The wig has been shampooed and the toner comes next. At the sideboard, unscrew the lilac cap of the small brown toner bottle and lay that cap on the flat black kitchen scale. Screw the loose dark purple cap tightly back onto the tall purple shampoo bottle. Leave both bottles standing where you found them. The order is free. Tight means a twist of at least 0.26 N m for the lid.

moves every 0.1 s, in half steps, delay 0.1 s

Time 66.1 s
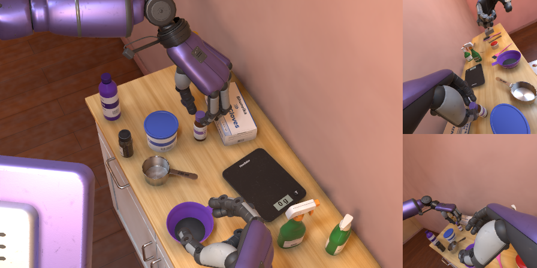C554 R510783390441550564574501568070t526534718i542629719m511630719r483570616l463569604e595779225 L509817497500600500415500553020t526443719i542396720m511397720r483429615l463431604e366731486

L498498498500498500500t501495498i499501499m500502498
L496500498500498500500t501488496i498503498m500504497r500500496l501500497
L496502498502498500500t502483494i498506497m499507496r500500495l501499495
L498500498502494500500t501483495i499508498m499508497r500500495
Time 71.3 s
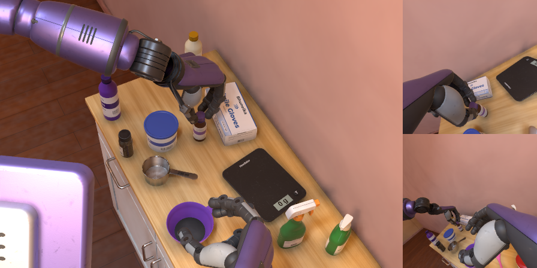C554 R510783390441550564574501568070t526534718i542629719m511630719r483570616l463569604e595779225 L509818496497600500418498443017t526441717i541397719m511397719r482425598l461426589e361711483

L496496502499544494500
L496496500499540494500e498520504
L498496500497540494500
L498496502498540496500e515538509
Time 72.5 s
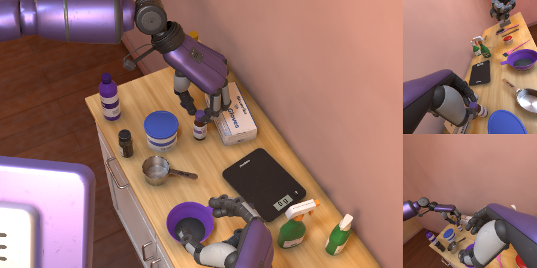C554 R510782390441550564574501568070t526534718i542629719m511630719r483570616l463569604e595779225 L508817497501600501410500544018t526441717i541397719m511397719r482425598l461426589e362734486

L500498496498524500500
L500498498
hold
Lt501487497i499506498m500507497
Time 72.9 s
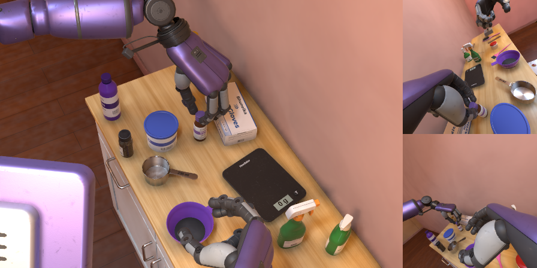C554 R510783390441550564574501568070t526534718i542629719m511630719r483570616l463569604e595779225 L509817497501600500416501554018t526441717i541397719m511397719r482425598l461426589e366735486

hold
hold
L496498500t501487496
hold
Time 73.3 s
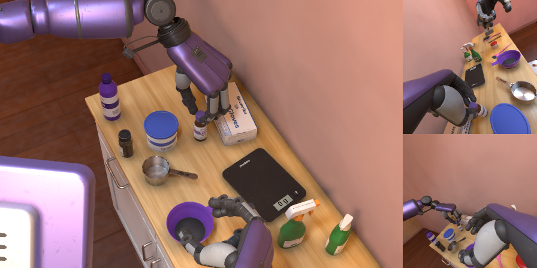C554 R510783390441550564574501568070t526534718i542629719m511630719r483570616l463569604e595779225 L509817497500600500415500553018t526441718i542397719m511397719r482425598l461426589e366735486

hold
hold
hold
L498496498500476500500
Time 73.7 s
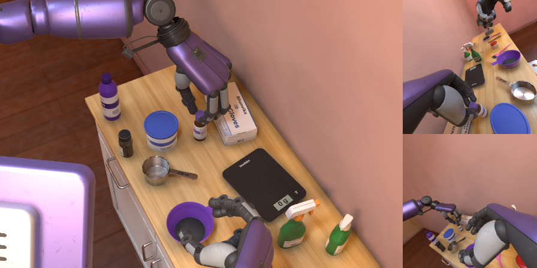C554 R510783390441550564574501568070t526534718i542629719m511630719r483570616l463569604e595779225 L509817497500600500415501553018t526441717i542397719m511397719r482425598l461426589e366735486

L498496498500450500500
L496496496502444500500t501486496i498507498
L496496496502448498500t501485496m500508497e480482498
L498496496502458498500
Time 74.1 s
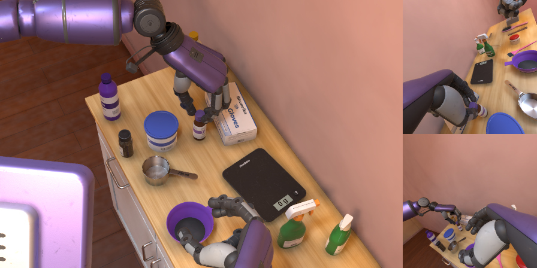C554 R510783390441550564573501568070t526534718i542629719m511630719r483570616l463569604e595779225 L508818497499600500401499517018t526441717i541397719m511397719r482425598l461426589e357731486

L498494496502478498500i499508498
hold
L498500496500502498500
hold
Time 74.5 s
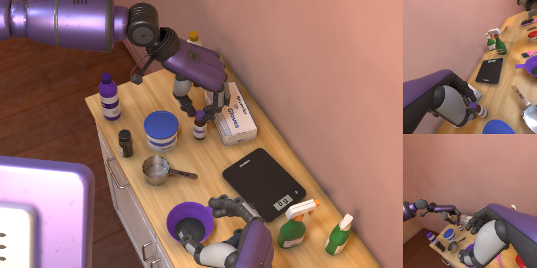C554 R510783390441550564574501568070t526534718i542629719m511630719r483570616l463569604e595779225 L509817497500600500400500507017t526441717i542397719m511397719r482425598l461426589e354730485

hold
L498496498
hold
hold
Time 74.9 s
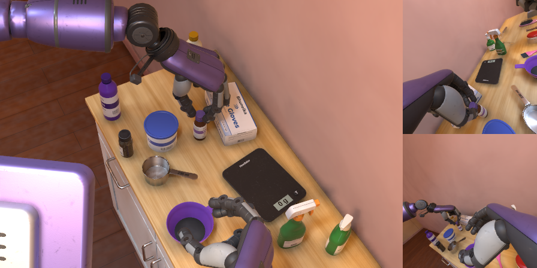C554 R510783390441550564574501568070t526534718i542629719m511630719r483570616l463569604e595779225 L508817497500600500400500507017t526441717i542397719m511397719r482425598l461426589e354730485

L498496496
hold
hold
hold
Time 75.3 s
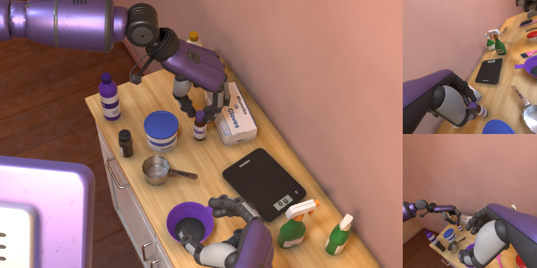C554 R510783390441550564574501568070t526534718i542629719m511630719r483570616l463569604e595779225 L508817497500600500400500507017t526441717i542397719m511397719r482425598l461426589e354730485

hold
Lt502480494i498510496m499511495
L500502498t503474492i497513496m499513494
L500506498500498500500i497512496
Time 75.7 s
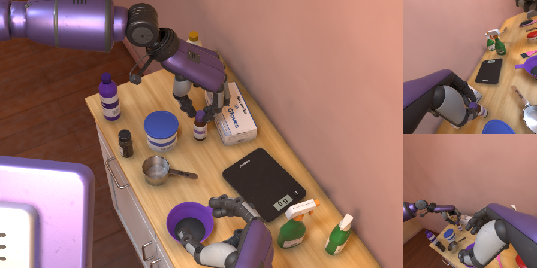C554 R510783390441550564574501568070t526534718i542629719m511630719r483570616l463569604e595779225 L509817497500600500400500507017t526440717i542398719m511398719r482425598l461426589e354730485

L498510498t502478493i497510496m500511495
L496512498500498500500t502481494i498510496m500510495
Lt503478493i498511496m500511495
L496510498500498502500t503475492i497513496m499512495
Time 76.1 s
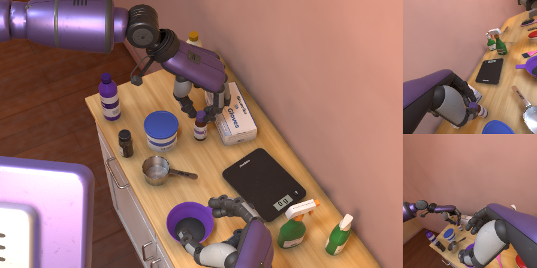C554 R510783390441550564574501568070t526534718i542629719m511630719r483570616l463569604e595779225 L509818497501600500400501506017t526440717i542397719m511398719r482425598l461426589e354730485

L496510498500496502500t503474492m499513495
L496510498500490500500
L494510499500468500500
L494510497500448502500
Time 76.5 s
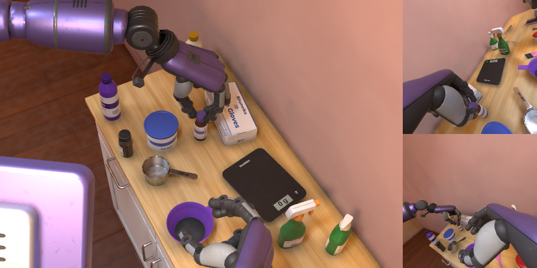C554 R510783390441550564573501568070t526534718i542629719m511630719r483570616l463569604e595779225 L509818497501600500400501494016t526440717i541397719m510398719r482425598l461426589e353729485

L495510494500442502500
L497510494502442502500
L498510496502440502500
L498510496502440502500
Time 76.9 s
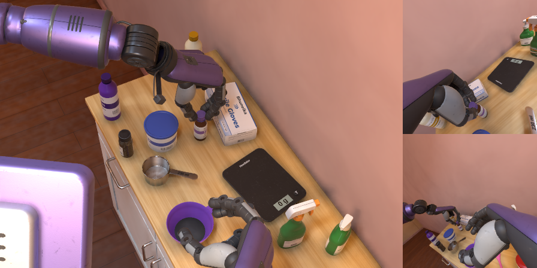C554 R510783390441550564573501568070t526534718i542629719m511630719r483570616l463569604e595779225 L509818497502600499414501450016t526440717i541397719m510398719r482425598l461426589e354727485

L498510496500442504500
L498510496501442506500
L500512496501442506500
L500512496501442506500
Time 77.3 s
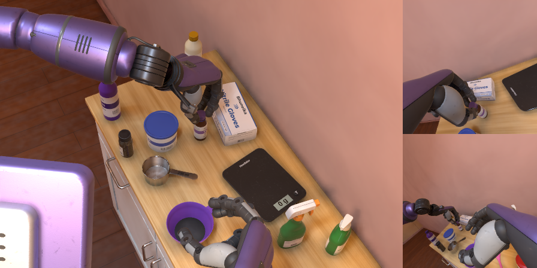C554 R510783390441550564574501568070t526534718i542629719m511630719r483570616l463569604e595779225 L509818497503600499445501417016t526440717i541397719m510398719r482425598l461426589e364726486

L500510496501442506500
L500510496501442506500
L500512496501442508500
L500512498501440508500
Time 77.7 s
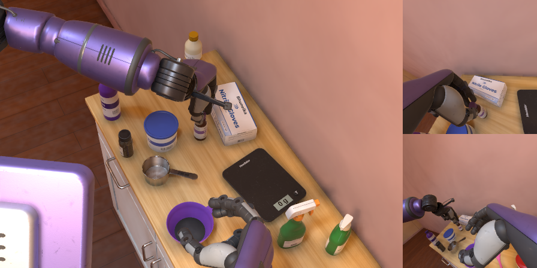C554 R510782390441550564574501568070t526534718i542629719m511630719r483570616l463569604e595779225 L509818496503600500487500401016t526440717i541397719m510398719r482425598l461426589e381726485

L500510498501440506500
L500510496499440506500
L498510498499442506500
L500510498501442506500
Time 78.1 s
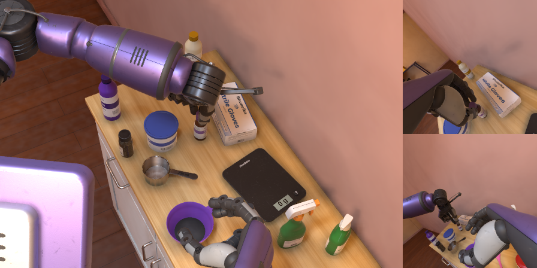C554 R510783390441550564574501568070t526534718i542629719m511630719r483570616l463569604e595779225 L509818497502600500533499406016t526440717i541397719m510398719r482425598l461426589e399728482

L500510498500440504500
L500510498500440504500
L498512498500440504500
L498510496500446502500
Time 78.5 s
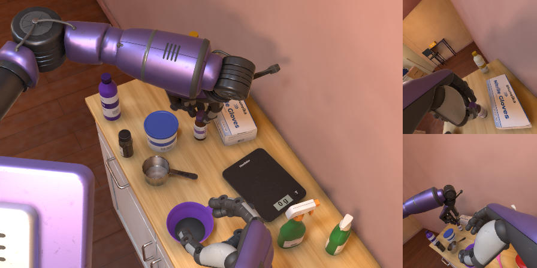C554 R510782390441550564574501568070t526534718i542629719m511630719r483570616l463569604e595779225 L510818497501600500572500431016t526440717i541397719m510398719r482425598l461426589e414733477

L498510496500470502500
L498510498498492502500t502475492m500512495
hold
hold
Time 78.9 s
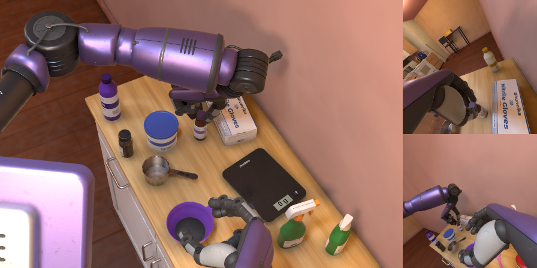C554 R510782390441550564574501568070t526534718i542629719m511630719r483570616l463569604e595779225 L510818497500600500581500441016t526440717i541397719m511398719r482425598l461426589e418731475

L498500498500500500500t501476492m500511495
Lt501479493i498511496m500510496e525494488
L498498496t501481494i498510496m500509496e523488488
L498492496500502500500t501484495i498508497m500507497e525484486
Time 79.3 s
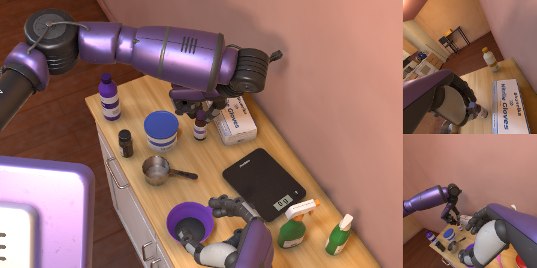C554 R510782390441550564574501568070t526534718i542630719m511630719r483570616l463569604e595779225 L510817497500600500581500441017t526440717i542397719m511398719r482425598l461426589e418728475

Re497494492 L496490498t500486496r500499499l501500499e525486486
L498484498t500487497i499507498m500506498e529482487
L496490496t501485496i499508498m500507497l501500500e529490485
L500488500e527490485
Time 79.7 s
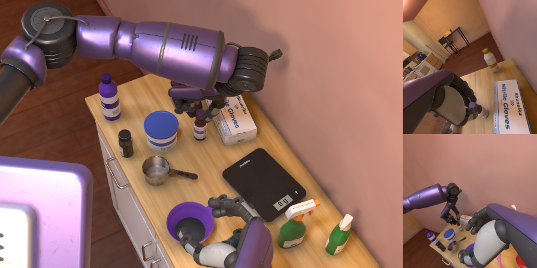C554 R510783390441550564574501568070t526534718i542630719m511630719r483570616l463569604e595779225 L509816496500600500581500441017t526441718i542397719m511397719r482424597l461426588e418723474

hold
Lt501487497i498506498m500506498
Lt500489497m500505498
Lt500490497i498505498
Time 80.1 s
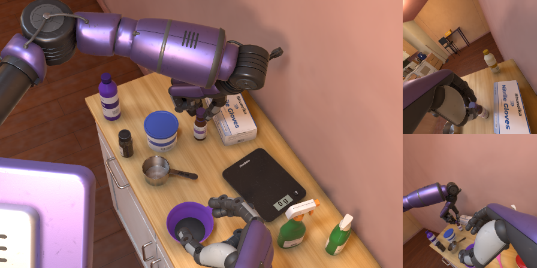C554 R510782390441550564574501568070t526534718i542630719m511630719r483570616l463569604e595779225 L510814497500600500581500441018t526441718i542397719m511397719r482424597l461426588e419721474

hold
hold
L498476496e523486486
L500454496e526462480
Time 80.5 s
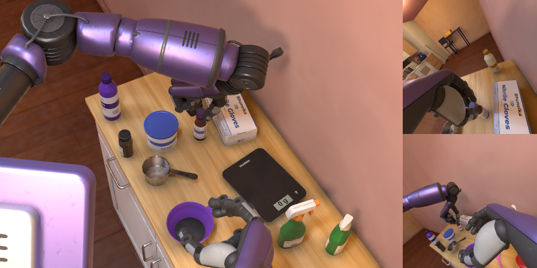C554 R510783390441550564574501568070t526534718i542630719m511630719r483570616l463569604e595779225 L509813497500600500581500441018t525441718i541397719m511397719r482424597l461426589e419719474

L501426494t501489497i499506498e531432469
L509416487500504500500t501487496i499507498m500506497e538416458
L535442465500514500500t501485496m500507497e552442455
L557486443500522502500t501485496i498508498e571492459
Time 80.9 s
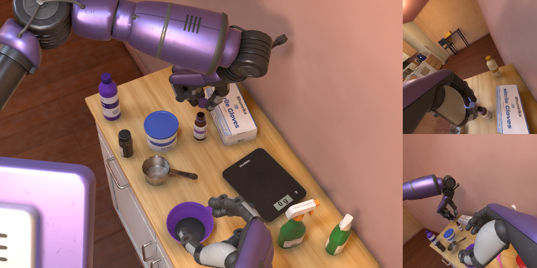C554 R510782390441550563573501568070t526534718i542630719m511630719r483570616l463569604e595779225 L513799493501600500578499437018t526441717i542397719m511397719r482424597l461426589e420701468

L568526431502528502500e579522465
L570544429502528502500e579532465
L568546427500528500500e577532463
L568544427500528498500
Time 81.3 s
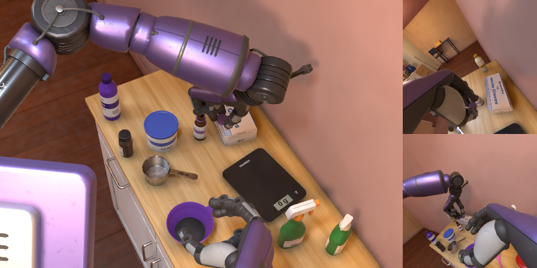C554 R510783390441550564573501568070t526534718i542630719m511630719r483570616l463569604e595779225 L528806479498600500563501423018t526441717i542397719m511397719r482424597l461426589e433703461

L570544427500528496500
L570546429500528496500
L568546427500528496500e565540462
L568544427499528494500e563536460
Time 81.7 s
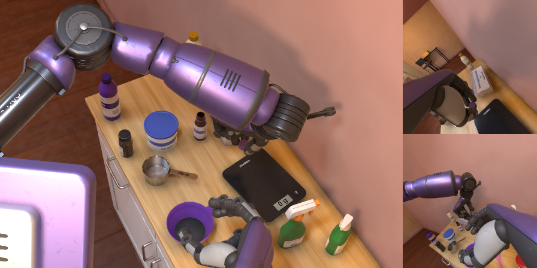C554 R510783390441550564574501568070t526534718i542630719m511630719r483570616l463569604e595779226 L543816464498600500546501411018t526441717i542397719m511397719r482424597l461426589e445708454

L560544434499526494500e553548469
L549544445499522494500e546560478
L531548463499514494500
L514550481
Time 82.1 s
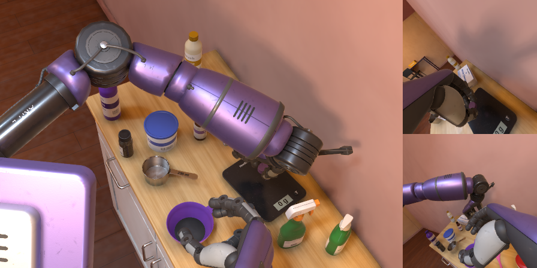C554 R510783390441550564574501568070t526534718i542630719m511630719r483570616l463569604e595779226 L554825453498600501532501405018t526441717i541397719m511397719r482424597l461426589e454715449

L503546492
L498538496
L496522498
hold
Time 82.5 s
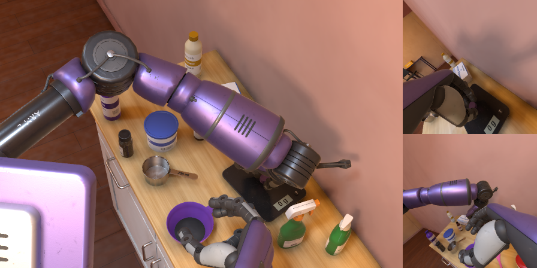C554 R510783390441550564574501568070t526534718i542630719m511630719r483570616l463569604e595779226 L555834452500600501531500405018t526441717i541397719m511397719r482424597l461426589e454720449

hold
Lt501490498i499506498m499505499
hold
Lm500505498
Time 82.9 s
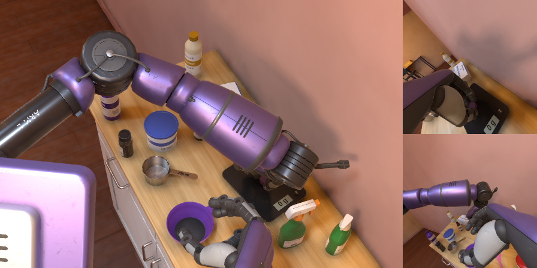C554 R510783390441550564574501568070t526534718i542630719m511630719r483570616l463569604e595779225 L555833452501600500531500405018t526441718i542397719m510397720r482424597l461426589e454720450

hold
L498500498
hold
hold
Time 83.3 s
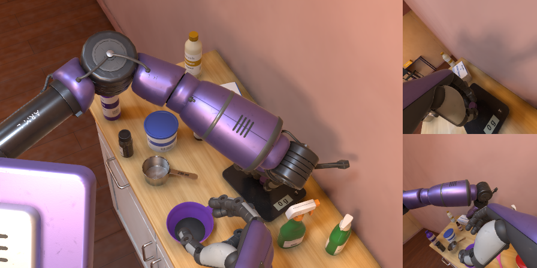C554 R510783390441550564574501568070t526534718i542630719m511630719r483570616l463569604e595779225 L555834452501600500531500405018t526442718i542397719m511397719r482424597l461426589e454720450

hold
hold
L498502498
L498506498
L498508498
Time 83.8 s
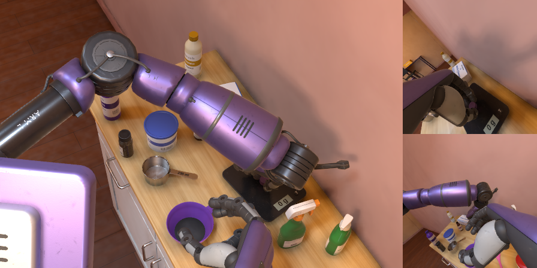C554 R510783390441550564574501568070t526534718i542630719m511630719r483570616l463569604e595779225 L555835452500600500531500405018t526442718i542397719m511397719r482424597l461426589e454720450

L498506498
L498506498
L498506498
L498508500e515520489
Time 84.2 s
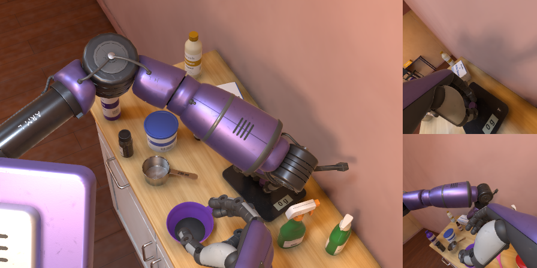C554 R510783390441550564574501568070t526534718i542630719m511630719r483570616l463569604e595779225 L555836452501600500531500405018t526441718i542397719m511397719r482424597l461426589e454722450

R498498498 L498498498t502487497m500505498e513520491
Lt502487496m500506497
Li498507497
hold
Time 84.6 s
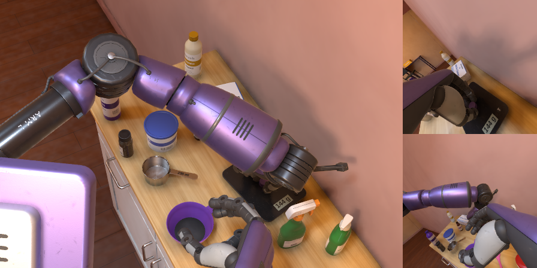C554 R511783390441550564574501568070t526534718i542630719m511630719r483570616l463569604e596779225 L555836452501600500531500405018t526441718i542397719m511397719r482424597l461426589e454722450

Li498507498
hold
Lt501489497i499506498m500504498
Lt500495499i500503499m500502499
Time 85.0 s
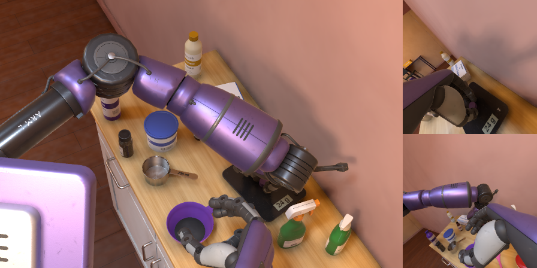C554 R510782390441550564574501568070t526534718i542630719m511630719r483570616l463569604e596779225 L555836452501600500531500405018t526441718i542397719m511397719r482424597l461426589e454722450

L498496500t500501500i500500499m500499500l500500501
Lt500502500i500498500m500498500l500500501
Lt500503500i499497500m500497500l501500500
Lt500504500i500496500m500496500l501500500
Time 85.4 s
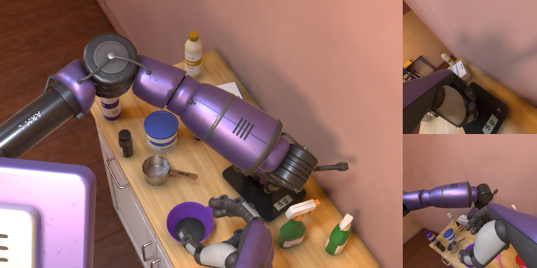C554 R510782390441550564574501568070t526534718i542630719m511630719r483570616l463569604e596779225 L555836452501600500531500405023t526444718i542395719m511395719r482424597l461426589e454722450

L498496498500498500500t500509500i500489500m500488500r500503506l502503504
L498492498t500516500i500482500m500482500l500501506
L498486498t500518500i500480501m500480500r500504512l501502506
L498474498t500513500r500501507l502505506
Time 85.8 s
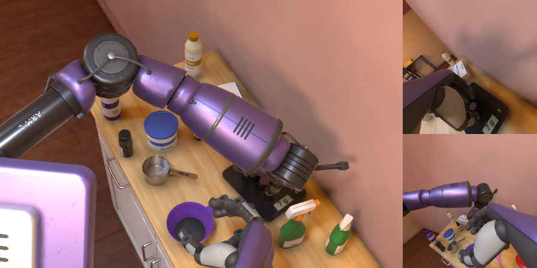C554 R510782390441550564573501568070t526534718i542630719m511630719r483570616l463569604e596779225 L555835452501600500532500405058t526460718i542376719m511376719r483428605l461428595e454721450

L498462498r500500506l502504506
L498448498r500500504l501502505
L498436498r500500504l501500503e505482489
L498430498r500501503l501500503e509476485
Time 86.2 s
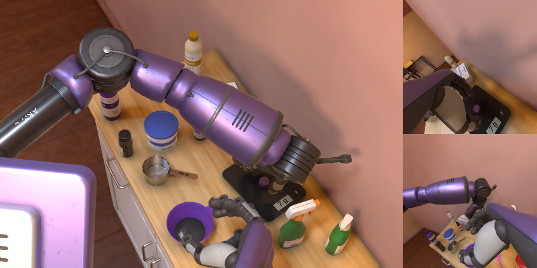C554 R510783390441550564573501568070t526534718i542630719m511630719r483570616l463569604e596779225 L555825452501600500532500405070t526466718i542370720m511370719r483429613l463433602e452715450

L498428498r500501502l500499502
L498440498r500501502l500499502
L498458498
L500478498
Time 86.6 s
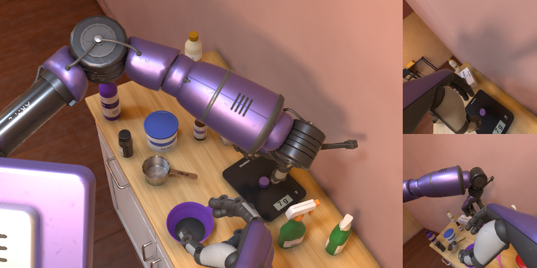C554 R510782390441550564574501568070t526534718i542630719m511630719r483570616l463569604e595779225 L555812452501600500532500405070t526467718i542370720m511370719r483430616l463432604e451709450

L500490498
hold
hold
hold
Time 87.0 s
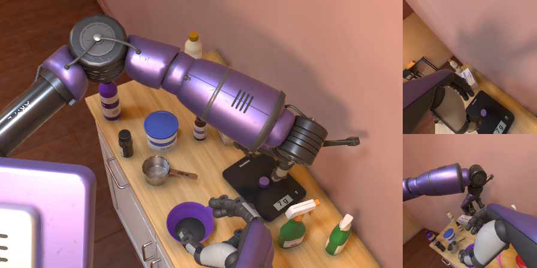C554 R510782390441550564574501568070t526534718i542630719m511630719r483570616l463569604e595779225 L555811452500600500532500405070t526467718i542370720m511370719r483430616l463432604e451708449

hold
hold
hold
hold
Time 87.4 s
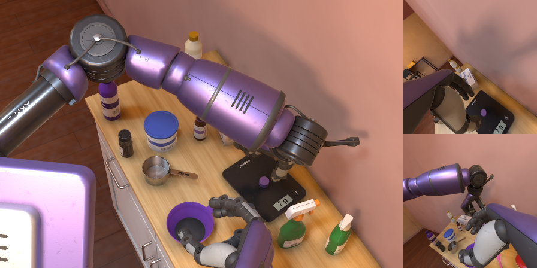C554 R510782390441550564574501568070t526534718i542630719m511630719r483570616l463569604e595779225 L555811452500600500532500405070t526467718i542370720m511370719r483430616l463432604e451708449

hold
hold
hold
hold
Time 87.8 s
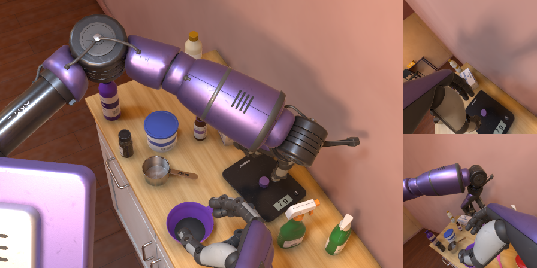C554 R510782390441550564574501568070t526534718i542630719m511630719r483570616l463569604e595779225 L555811452500600500532500405070t526467718i542370720m511370719r483430616l463432604e451708449

done
